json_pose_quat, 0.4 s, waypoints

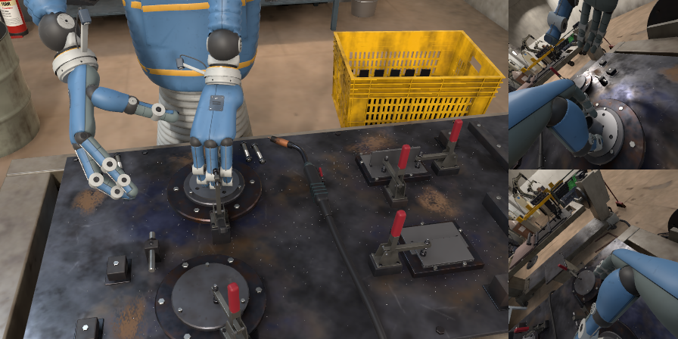R 891 -146 270, 27 81 -52, 74 -52 -42, 154, tips 26 -17 196, 37 167 198, 7 168 200, -22 168 194. L 756 -12 91, 2 3 -100, -96 28 -2, 50, tips 27 -37 198, 38 -114 200, 7 -113 200, -22 -112 194. Camera 1673 -50 849, -76 12 -64, 16 99 0
{"right": {"position": [0.891, -0.146, 0.270], "rotation": [0.380, -0.814, -0.311, -0.311], "gripper": 0.154, "thumb": [0.026, -0.017, 0.196], "index": [0.037, 0.167, 0.198], "middle": [0.007, 0.168, 0.200], "ring": [-0.022, 0.168, 0.194]}, "left": {"position": [0.756, -0.012, 0.091], "rotation": [0.018, -0.600, 0.800, 0.003], "gripper": 0.050, "thumb": [0.027, -0.037, 0.198], "index": [0.038, -0.114, 0.200], "middle": [0.007, -0.113, 0.200], "ring": [-0.022, -0.112, 0.194]}}

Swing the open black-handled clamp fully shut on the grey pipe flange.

{"right": {"position": [0.936, -0.096, 0.265], "rotation": [0.461, -0.782, -0.168, -0.385], "index": [0.037, 0.167, 0.199]}, "left": {"position": [0.752, -0.005, 0.153], "rotation": [0.017, -0.600, 0.800, 0.004], "gripper": 0.090, "thumb": [0.027, -0.017, 0.199], "index": [0.037, -0.132, 0.200], "middle": [0.007, -0.133, 0.200], "ring": [-0.022, -0.134, 0.194]}}
